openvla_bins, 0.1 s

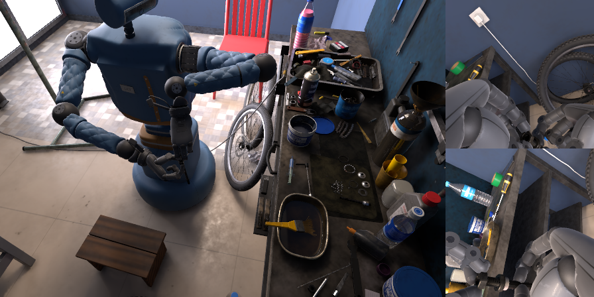R -136 59 987, 97 -20 12, 23 95 -23, 0, tips 16 37 107, 24 52 109, 6 45 63, -14 43 56. L -142 18 940, -1 64 77, -19 -75 63, 7, tips 16 -35 123, 25 -61 125, 6 -56 122, -14 -43 57. Camera 876, 0 -65 -76

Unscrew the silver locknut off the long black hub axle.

128 128 128 128 128 128 0 128 128 128 128 128 128 128 128 128 128 128 128 129 127 128 127 123 120 0 128 128 128 128 128 128 128 128 128 128 128 128
